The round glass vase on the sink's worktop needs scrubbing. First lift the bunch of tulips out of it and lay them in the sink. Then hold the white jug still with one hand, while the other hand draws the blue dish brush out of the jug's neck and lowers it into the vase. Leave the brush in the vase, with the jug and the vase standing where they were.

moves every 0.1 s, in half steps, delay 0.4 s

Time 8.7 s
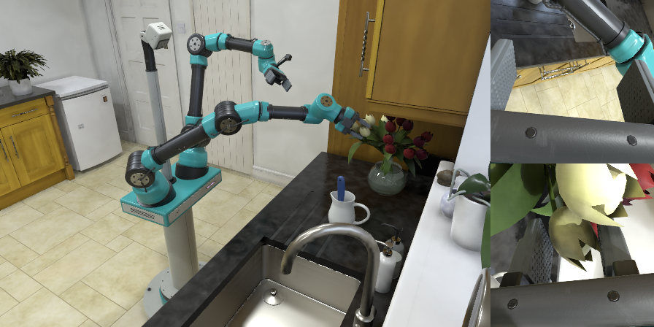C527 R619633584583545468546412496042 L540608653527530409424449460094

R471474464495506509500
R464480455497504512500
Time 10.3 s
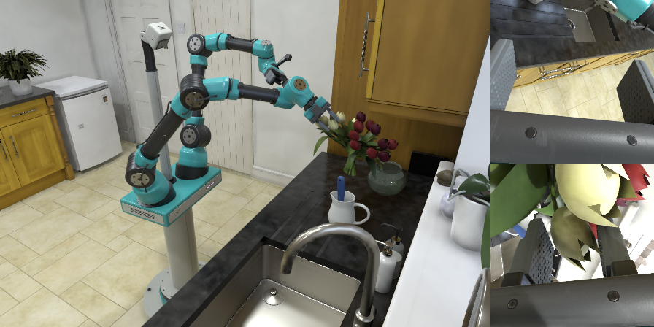C527 R578624571570564469569428508041 L540608653527530409424449460094

R402470457497494512500
R405476445497494512500
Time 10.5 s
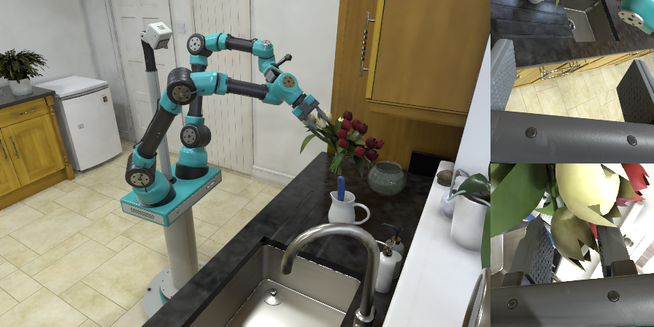C527 R564620568568568473573433513041 L540608653527530409424449460094

R407482437496494514500
R411490430496496514500
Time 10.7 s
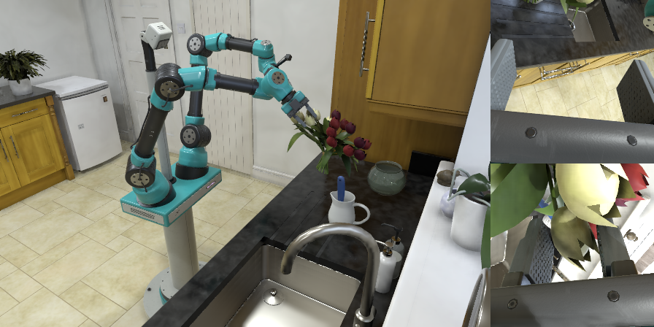C527 R553617564565572474576437515041 L540608653527530409424449460094

R416500426496496514500
R424512417497496517500
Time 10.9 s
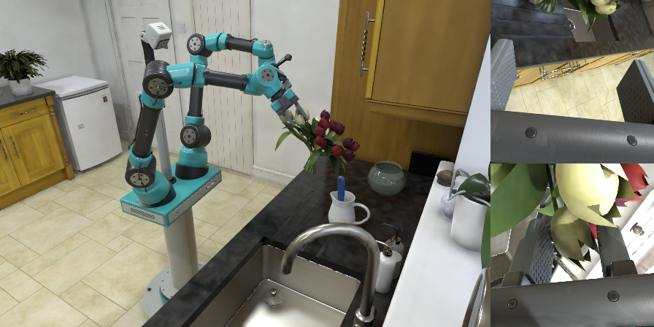C527 R543615558561575475579441518041 L540608653527530409424449460094

R430520414497496517500
R438526409497496517500
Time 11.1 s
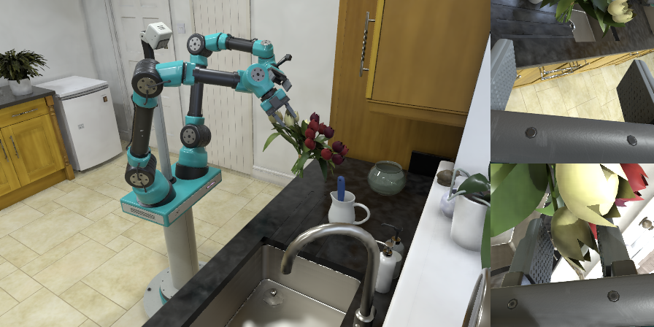C527 R536615552558577475581445520041 L540608653527530409424449460094

R444528406497498517500
R456530402496500514500
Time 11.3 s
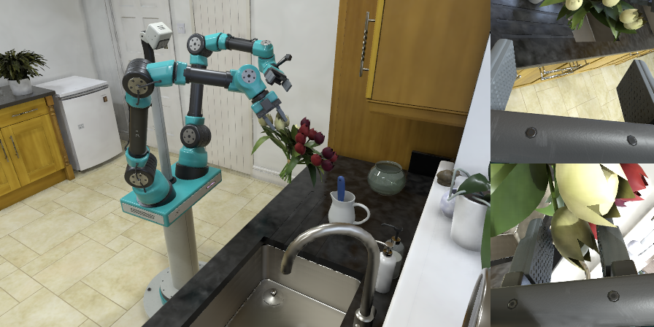C527 R527616544554581475584451522041 L540608653527530409424449460094

R467530396497502510500
R479530394498504508500
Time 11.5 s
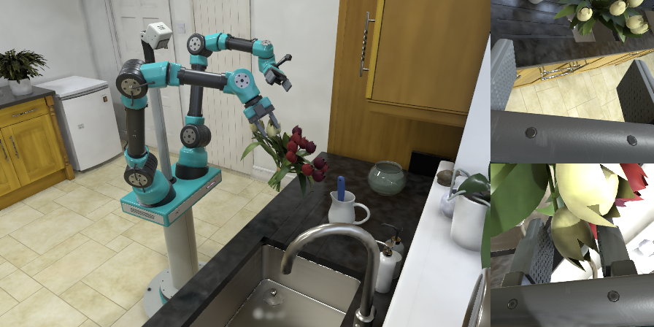C527 R520619534549584475587457525041 L540608653527530409424449460094

R488530392499504506500
R494532389497506505500
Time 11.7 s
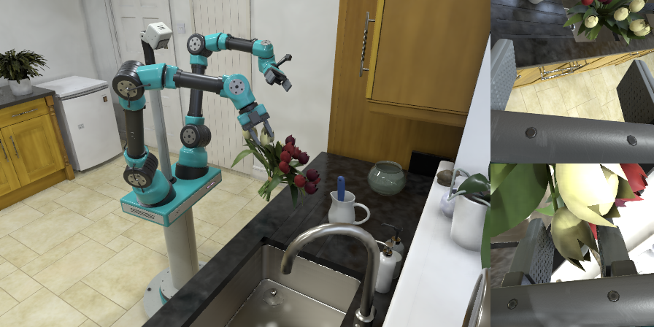C527 R515622523544586474589463526041 L540608653527530409424449460094

R496530390497506505500
R498532394498506503500
